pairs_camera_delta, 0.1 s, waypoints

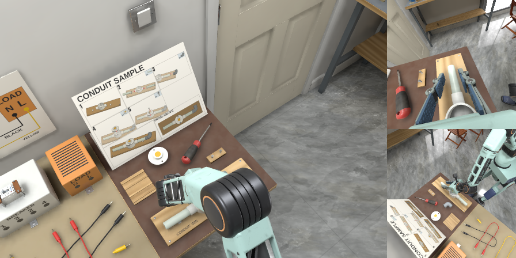R 107 171 1103, 61 2 79, 57 68 -46, 42. Camera 1082, -2 -55 -84

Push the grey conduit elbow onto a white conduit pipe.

position x=-34 y=-12 z=-21 rotation rx=-0.1 ry=-0.2 rz=-0.1 grip=-3
